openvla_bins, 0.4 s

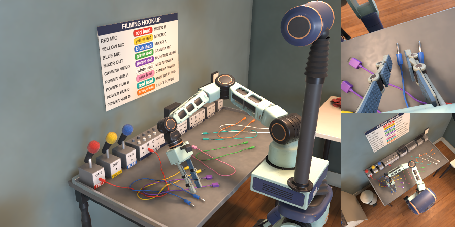R 101 303 1445, 41 91 4, -62 31 -72, 32. Base. Camera 899, -3 -92 -39

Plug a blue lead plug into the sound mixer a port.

129 153 138 129 139 132 59 128 128 128
